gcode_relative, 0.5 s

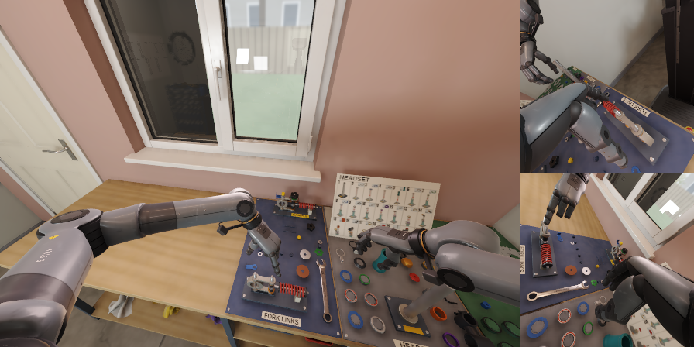R 459 -273 230, 0 1 -100, 76 65 1, 39, tips 17 19 124, 26 74 125, 6 75 125, -15 74 121. L 432 44 169, -7 2 -100, 38 93 -1, 71, tips 16 13 122, 29 -105 124, 6 -44 75, -13 -40 67. Base. Camera 137 13 729, 81 12 -58, 15 -99 0

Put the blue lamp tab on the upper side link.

T1 G91 G1 X0.0 Y0.0 Z0.0 A0.0 B0.0 C0.0 S39.4
T2 G91 G1 X10.7 Y5.2 Z1.5 A0.4 B0.6 C1.5 S48.9
T2 M100 (thumb) 0.1 -15.7 1.9
T2 M100 (index) -1.3 18.5 1.2
